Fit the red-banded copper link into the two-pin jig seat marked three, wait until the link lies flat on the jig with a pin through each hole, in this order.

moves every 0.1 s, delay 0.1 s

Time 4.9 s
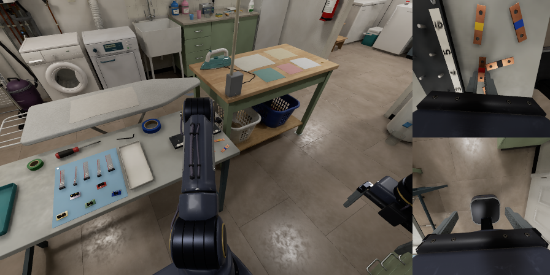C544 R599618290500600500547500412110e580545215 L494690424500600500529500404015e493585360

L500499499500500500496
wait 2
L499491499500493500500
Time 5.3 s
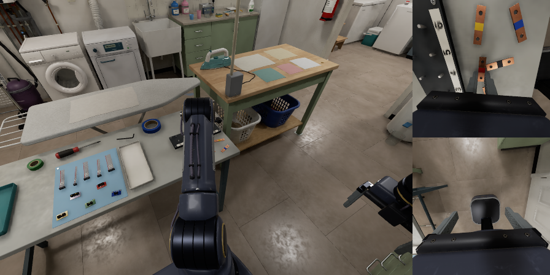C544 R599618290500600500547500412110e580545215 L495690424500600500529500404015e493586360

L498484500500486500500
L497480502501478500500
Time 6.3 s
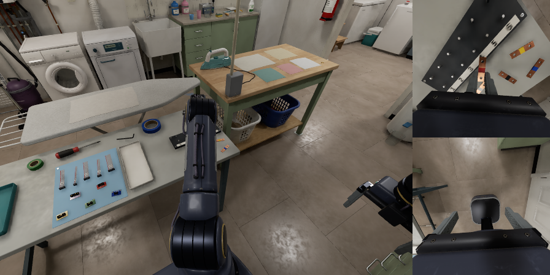C544 R599618290500600500547500412110e580545215 L488680431500600500593500464015e494586360

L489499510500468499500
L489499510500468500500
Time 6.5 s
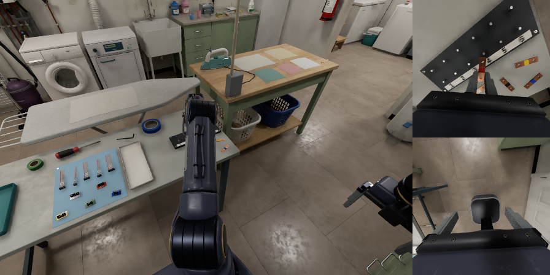C544 R599618290500600500547500412110e580545215 L485680433500600500599500485015e494589361

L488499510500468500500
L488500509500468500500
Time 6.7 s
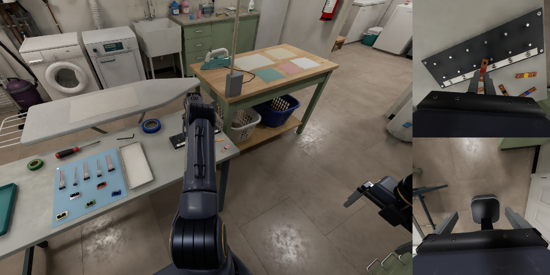C544 R599618290500600500547500412110e580545215 L483681435500600500600500508011e493592362

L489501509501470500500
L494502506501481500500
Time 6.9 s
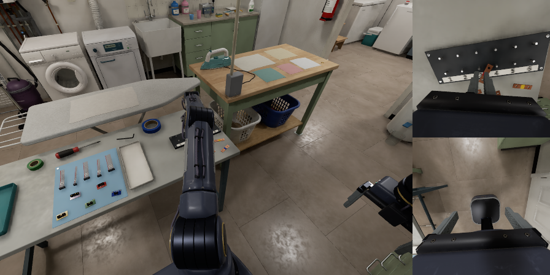C544 R599618290500600500547500412110e580545215 L481681437500600500595500531011e492596363

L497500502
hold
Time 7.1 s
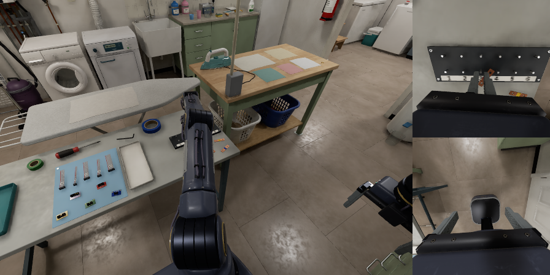C544 R599618290500600500547500412110e580545215 L480681439500600500591500541011e492599364

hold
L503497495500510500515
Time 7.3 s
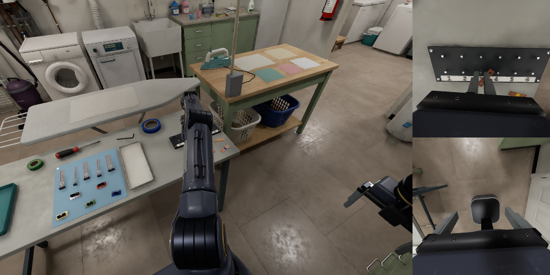C544 R599618290500600500547500412110e580545215 L480681439500600500591500541011e491600364

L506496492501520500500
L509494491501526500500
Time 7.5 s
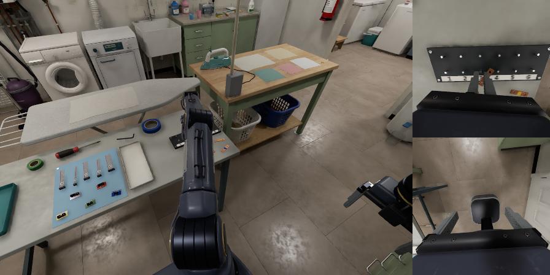C544 R599618290500600500547500412110e580545215 L481681438500600500594500533011e492599364

L508494491501526500500
L508495491501524500500
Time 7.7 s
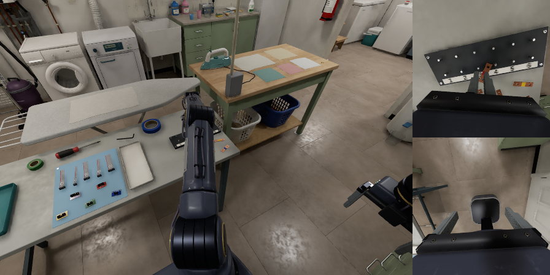C544 R599618290500600500547500412110e580545215 L482680436500600501599500515018e493595363

L507497491501521500500
L505498494500513500500
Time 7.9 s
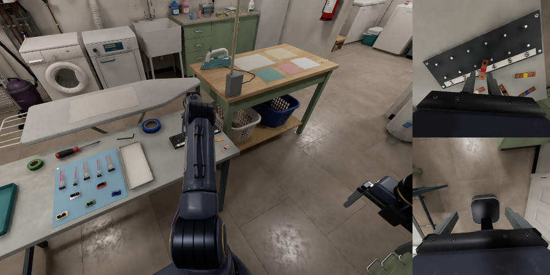C544 R599618290500600500547500412110e580545215 L484679435500600502600500498026e493591362

hold
hold
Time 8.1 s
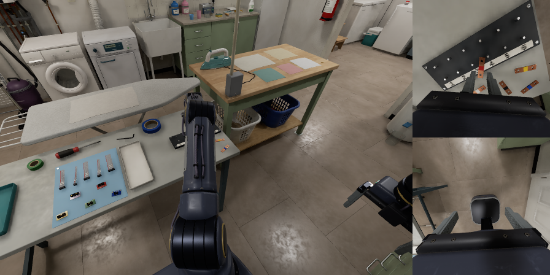C544 R599618290500600500547500412110e580545215 L485679434501600502600500491026e493589361

hold
hold
L500506499500501500500
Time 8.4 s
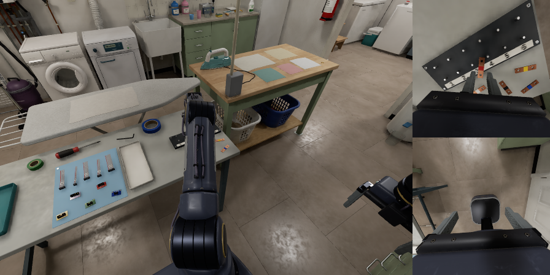C544 R599618290500600500547500412110e580545215 L485679434501600502600500491026e493589361

L500514499
L500518499
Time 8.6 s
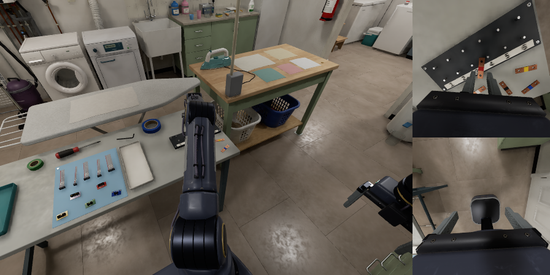C544 R599618290500600500547500412110e580545215 L485681434500600501599500490026e493590361

L499514499501500501500
L499509499
